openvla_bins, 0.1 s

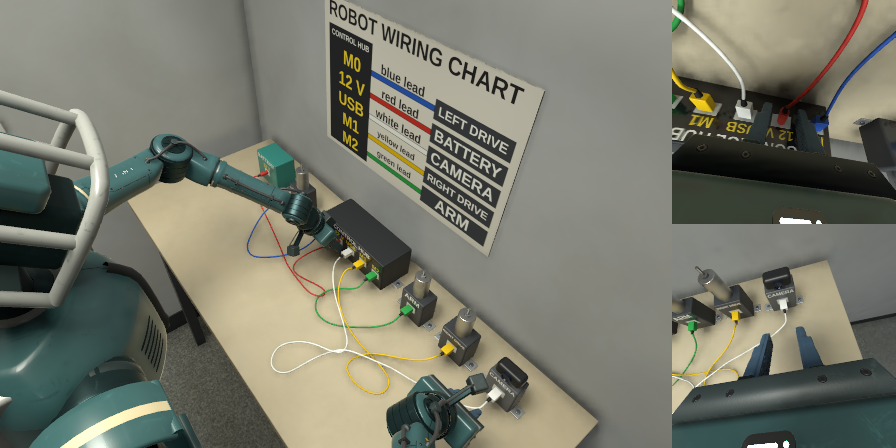R 227 319 811, 57 21 80, 60 55 -58, 34. L -7 50 1246, 40 41 82, -60 -56 57, 34. Base. Camera 954, 0 -72 -70

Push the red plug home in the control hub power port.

128 128 128 128 128 128 78 127 127 126 128 128 128 78 128 128 128
